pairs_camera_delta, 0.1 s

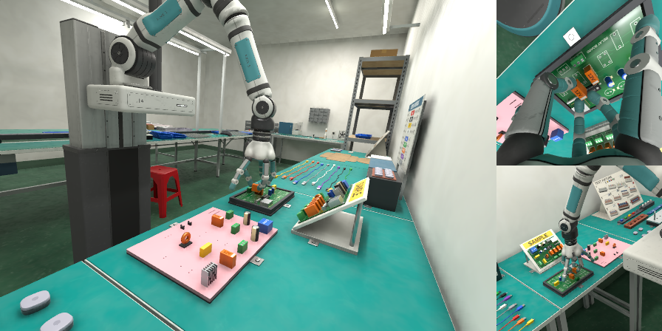R 29 64 757, -9 97 21, 86 18 -47, 27, tips 0 -21 146, 106 -34 135, 13 18 146, -13 17 146, -101 -33 138. Base. Camera 275, 9 -97 -22

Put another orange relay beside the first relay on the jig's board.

position x=+1 y=+8 z=+6 rotation rx=+0.3 ry=+0.0 rz=-0.2 grip=-15 thumb thumb_x=+0 thumb_y=+2 thumb_z=-1 index index_x=-1 index_y=+0 index_z=+1 middle middle_x=-2 middle_y=-2 middle_z=-1 ring ring_x=+1 ring_y=+0 ring_z=+0 little little_x=+0 little_y=+0 little_z=+0
